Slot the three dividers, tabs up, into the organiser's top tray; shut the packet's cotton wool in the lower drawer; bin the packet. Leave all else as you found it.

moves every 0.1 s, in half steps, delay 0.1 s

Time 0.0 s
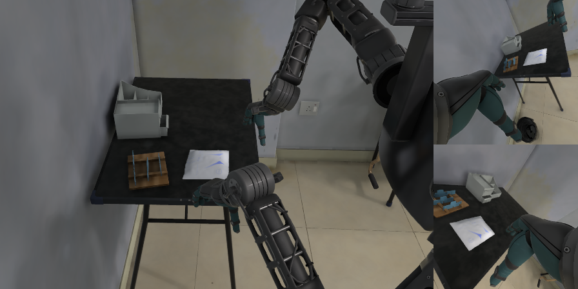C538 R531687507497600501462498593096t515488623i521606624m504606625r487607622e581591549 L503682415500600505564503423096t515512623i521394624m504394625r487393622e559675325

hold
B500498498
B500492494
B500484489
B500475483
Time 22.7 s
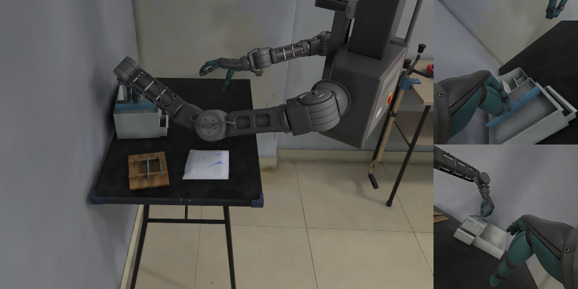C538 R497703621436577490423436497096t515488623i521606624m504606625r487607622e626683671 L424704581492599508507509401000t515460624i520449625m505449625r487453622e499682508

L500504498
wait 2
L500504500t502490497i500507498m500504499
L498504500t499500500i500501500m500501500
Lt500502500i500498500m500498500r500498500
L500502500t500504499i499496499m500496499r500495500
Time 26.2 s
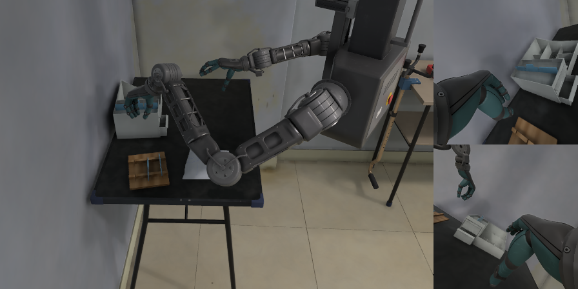C538 R497703621436577490423436497096t515488623i521606624m504606625r487607622e626683671 L435696543490599497590508458018t515470625i521437626m505437625r487436622e507696471

L514504456500462500500
L516504455500464498500
L514504456500462498500
L512504456498462500500
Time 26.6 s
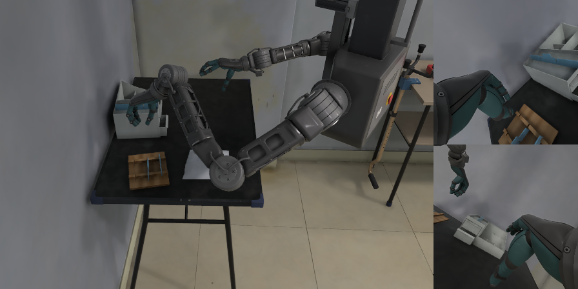C538 R497703621436577490423436497096t515488623i521606624m504606625r487607622e626683671 L438697534491599495598508484018t515470625i521437626m505437625r487436622e509697467

L512508456498464500500
L511530450500468498500
L508556446500474498500
L505582451e538516452
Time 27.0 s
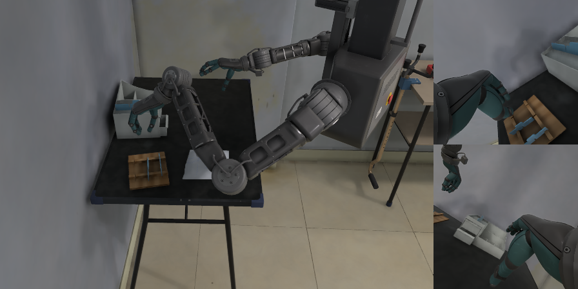C538 R497703621436577490423436497096t515488623i521606624m504606625r487607622e626683671 L440700524493600493599507510018t515470625i521437626m505437625r487436622e512698463

L501594464498496500500e540516454
L499586480
L499566492
L500538500
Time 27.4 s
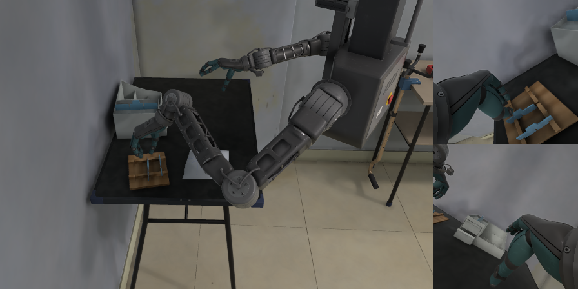C538 R497703621436577490423436497096t515488623i521606624m504606625r487607622e626683671 L441716516494599491598507516018t515470625i521437626m505437625r487436622e519702455

hold
hold
hold
L500510500
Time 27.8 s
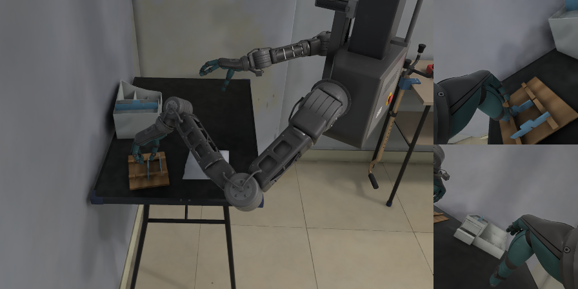C538 R497703621436577490423436497096t515488623i521606624m504606625r487607622e626683671 L441722516494599492598507516018t515470625i521437626m505437625r487436622e521703454

L502522500500502500500
L502530502500504500500
L502526502500504500500
L502516500
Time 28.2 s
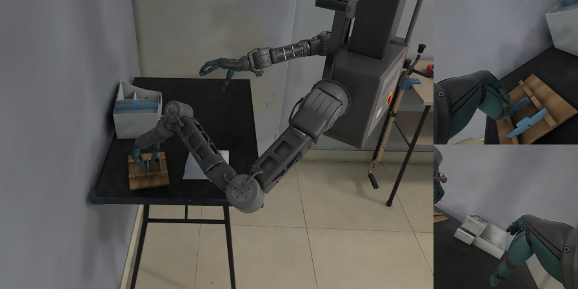C538 R497703621436577490423436497096t515488623i521606624m504606625r487607622e626683671 L441727516494599492599507514018t515470625i521437626m505437625r487436622e522704453

hold
hold
hold
Lt500494500i500506500m499504501r500506500
hold
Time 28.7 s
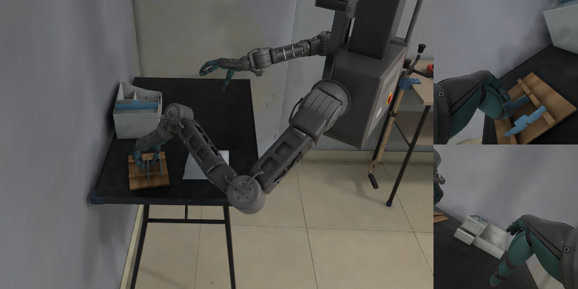C538 R497703621436577490423436497096t515488623i521606624m504606625r487607622e626683671 L441728516494599492599507514017t515469625i521437626m505437625r487437622e523705453

Lt500494499i500506499m500505500r500506500
Lt500494500i500506500m500506500r500506500
Lt500495500i500505500m500506500r500506500
Lt500496500i500505500m500505500r500505500
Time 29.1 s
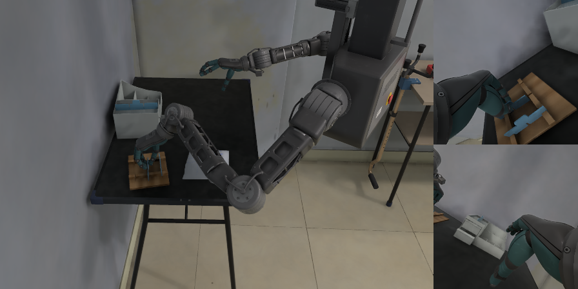C538 R497703621436577490423436497096t515488623i521606624m504606625r487607622e626683671 L441728516494599492599507514002t515462625i521445626m504443626r487445622e523705453

Li500502499m500501499r500505499
Lt501489496i500506497m500502498
Lt502481493i499509496m500504498
Lt502478490i499512495m501506497r500501500
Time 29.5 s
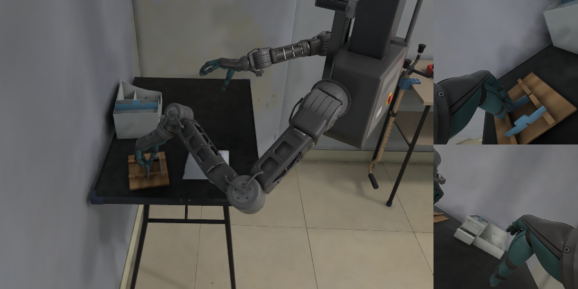C538 R497703621436577490423436497096t515488623i521606624m504606625r487607622e626683671 L441728516494599492599507514000t515459625i521446625m504445625r487451621e523705453

Li499513495
L500496500m501507497r500501500
L498470502t502481492i498514494
L499440504
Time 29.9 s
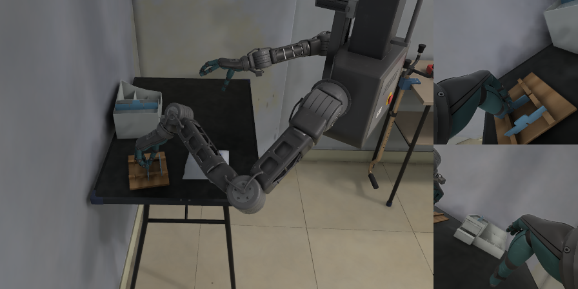C538 R497703621436577490423436497096t515488623i521606624m504606625r487607622e626683671 L441727516494599492599507514000t516458624i522447626m505446625r487452621e523705453

L494414511
L491402520
L492396525
L490396528
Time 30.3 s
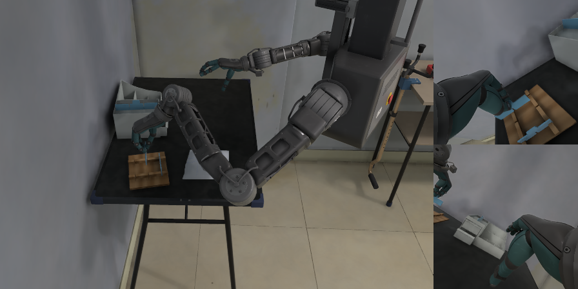C538 R497703621436577490423436497096t515488623i521606624m504606625r487607622e626683671 L440709519494599492599507514000t516458624i521447625m505446625r487452621e517701457

L487402536
L481414549
L472446573500502500500
L465478592
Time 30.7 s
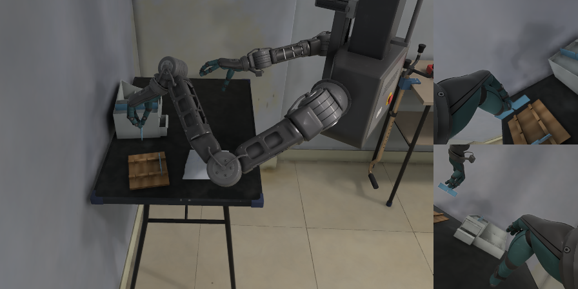C538 R497703621436577490423436497096t515488623i521606624m504606625r487607622e626683671 L437690527494599492599507514000t516458624i521447625m505446625r487452621e507695469

L464496600500504502500
L462500600
L462502600500504502500e482474585
L460502603e486468587
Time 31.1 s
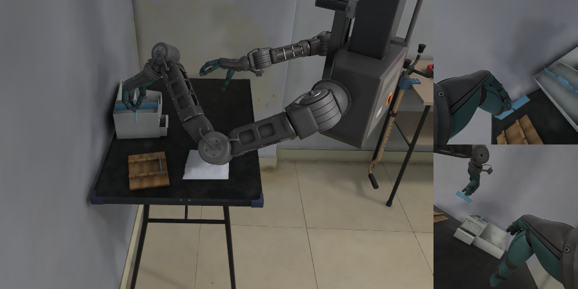C538 R497703621436577490423436497096t515488623i521606624m504606625r487607622e626683671 L430688546493599492599507511000t516458624i521447625m505446625r487452621e501691488

L460500601500502502500
L462500600500502502500
L462502600502504502500
L465508594502504502500
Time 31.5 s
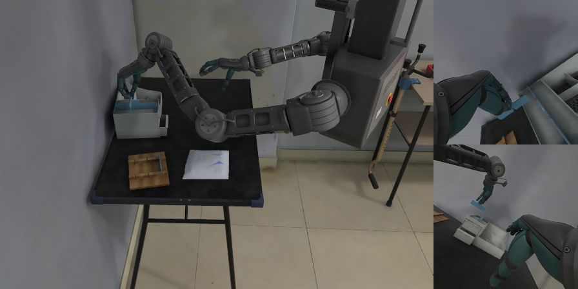C538 R497703621436577490423436497096t515488623i521606624m504606625r487607622e626683671 L421688569493599491599508509000t516458624i521447625m505446625r487452621e499683508

L475526564
L488542532
L497534507
L500514500
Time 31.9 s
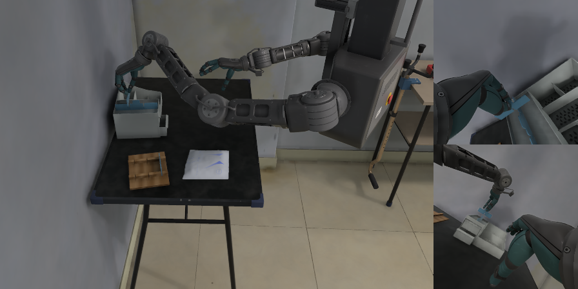C538 R497703621436577490423436497096t515488623i521606624m504606625r487607622e626683671 L416694581492599492599508508000t516458624i521447625m505446625r487452621e501677521

hold
L498500500
L500502500498500500500
L498512502492502503500
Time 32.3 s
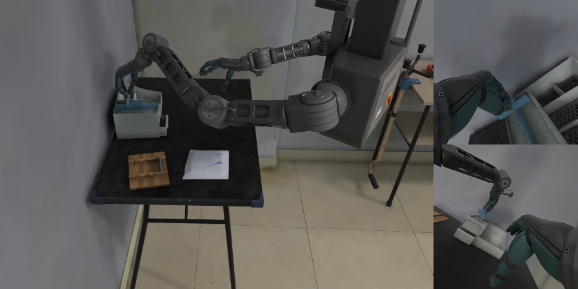C538 R497703621436577490423436497096t515488623i521606624m504606625r487607622e626683671 L416694581492599492599509508000t516458624i521447625m505446625r487452621e501678521

L499520506487504506500
L499522508486502504500
L499520506488500502500
L499516504490500499500
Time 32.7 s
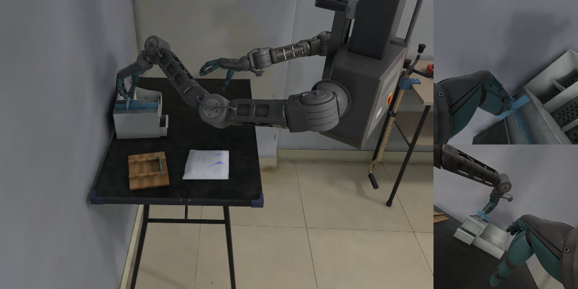C538 R497703621436577490423436497096t515488623i521606624m504606625r487607622e626683671 L416698582489598484599512506000t516458624i521447625m505446625r487452621e502679522

L498514502
L500514500496500501500
L502518498498500500500
L502516500
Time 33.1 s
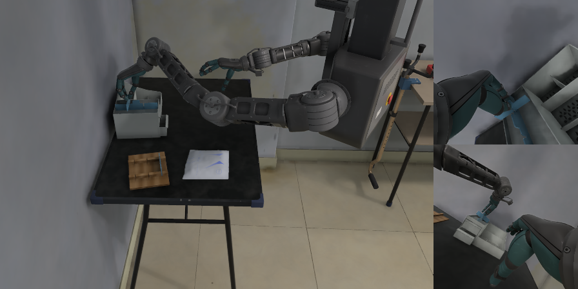C538 R497703621436577490423436497096t515488623i521606624m504606625r487607622e626683671 L416700582489597480599512505000t515458624i521447625m505446625r487452621e503678525

hold
L500506502
L501506504
L501506504502500500500
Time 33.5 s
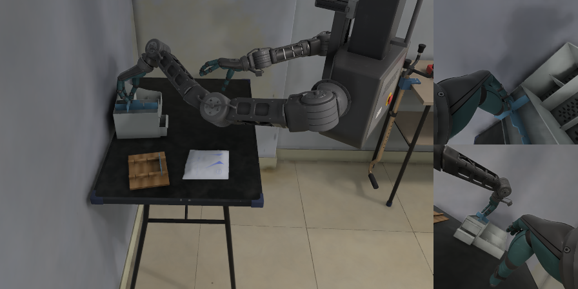C538 R497703621436577490423436497096t515488623i521606624m504606625r487607622e626683671 L416702582489597480599512505000t515458624i521447625m505446625r487452621e503679525

L500506502504500499500
L500510498508500501500
L501512494512500500500
L501516492512500500500
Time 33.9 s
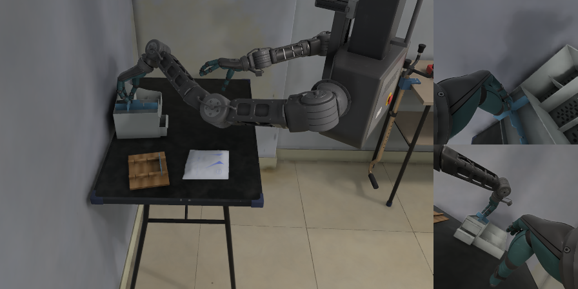C538 R497703621436577490423436497096t515488623i521606624m504606625r487607622e626683671 L416702583488598483599513506000t515458624i521447625m505446625r487452621e503679524

L501516492512500500500
L501512494510500501500
L501514494508500501500
L501516496504500499500
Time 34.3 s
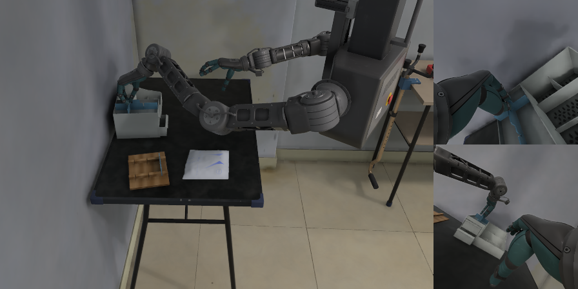C538 R497703621436577490423436497096t515488623i521606624m504606625r487607622e626683671 L416704582488599491599513506000t515458624i521447625m505446625r487452621e502684520

L501516496
L502516498
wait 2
L500510498t502490497i500507498m500503499
L498506500t499500500i500501500m500501500
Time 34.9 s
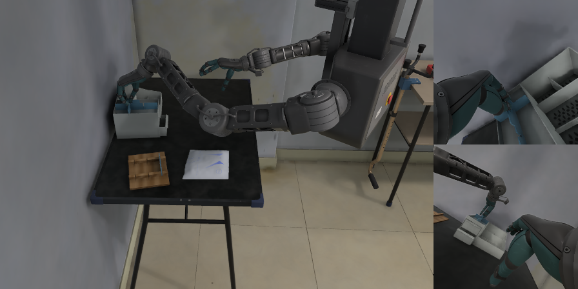C538 R497703621436577490423436497096t515488623i521606624m504606625r487607622e626683671 L416704582488599492599513507000t515458624i521447625m505446625r487452621e502685519

L496504501t500502500i500498500m500498500r500498500
L494504501t500504500i500496500m500496500r500495500
L495504505t500509500i500489500m500490500r500488500
L495504509t501510500i500492500m500492500r500491500
